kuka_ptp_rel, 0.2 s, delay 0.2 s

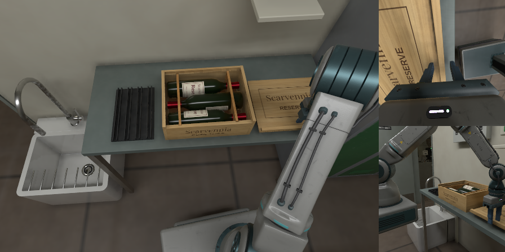R joints 32 45 -16 101 18 37 39, 435 -363 40, 0 0 -100, -99 13 0, 40. Torso joints 490. Base. Camera 108 137 824, 47 -8 -88, -19 -98 -1

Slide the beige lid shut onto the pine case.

PTP_REL {A1 0.01, A2 0.02, A3 -0.01, A4 -0.03, A5 -0.01, A6 0.07, A7 0.01}
GRIP(0.4)
